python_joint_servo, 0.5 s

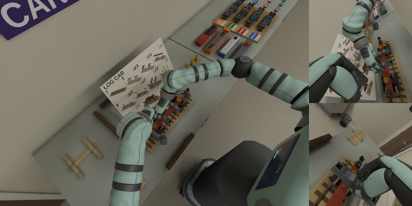R joints 84 28 -69 69 124 -69 -21, 529 49 979, -1 0 -100, 0 100 0, 11, tips 12 27 104, 19 50 105, 5 50 105. L joints 80 68 -50 105 122 -81 21, 494 154 1131, 0 0 -100, -53 85 0, 0, tips 18 -37 67, 15 -40 105, 5 -37 62. Torso joints 274. Base. Camera 301 310 1711, 36 -34 -87, -74 -67 -4
right.servo_j([1.466, 0.496, -1.207, 1.210, 2.165, -1.206, -0.362])
right.gripper.move(0.011)
right.move_thumb(0.012, 0.027, 0.104)
right.move_index(0.019, 0.050, 0.105)
right.move_middle(0.005, 0.050, 0.105)
left.servo_j([1.388, 1.191, -0.875, 1.833, 2.131, -1.405, 0.358])
left.gripper.move(0.000)
left.move_thumb(0.018, -0.037, 0.067)
left.move_index(0.015, -0.040, 0.105)
left.move_middle(0.005, -0.037, 0.062)
torso.move(0.274)
base.move(0.000, 0.000, 0.000)

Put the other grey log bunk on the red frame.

right.servo_j([1.437, 0.450, -1.201, 1.153, 2.152, -1.202, -0.424])
right.gripper.move(0.000)
right.move_thumb(0.015, 0.045, 0.098)
right.move_index(0.018, 0.040, 0.102)
right.move_middle(0.005, 0.042, 0.101)
left.servo_j([1.386, 1.191, -0.875, 1.833, 2.132, -1.404, 0.357])
left.move_thumb(0.018, -0.037, 0.068)
left.move_index(0.015, -0.039, 0.105)
